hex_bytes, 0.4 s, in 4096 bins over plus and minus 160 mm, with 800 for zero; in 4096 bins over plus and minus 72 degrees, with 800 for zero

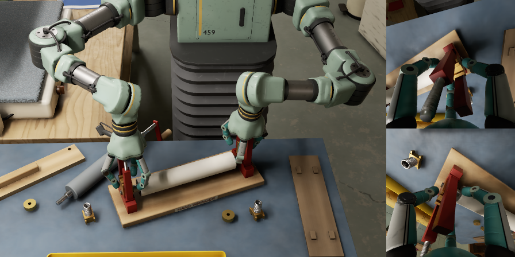R -152 1051 932, 2 98 -18, 93 5 36, 51, tips 0 -35 147, 28 17 146, -29 17 146. L 134 1049 1045, -7 98 16, 93 1 36, 51, tips 0 34 147, 28 -16 147, -29 -16 146. Base. Camera 1148, 0 68 73, 100 -1 0

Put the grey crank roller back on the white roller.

7637D044D800800800A3480080080080D7FD8048008008008A57F8489800800800A3D800800800800800800800800800800800800
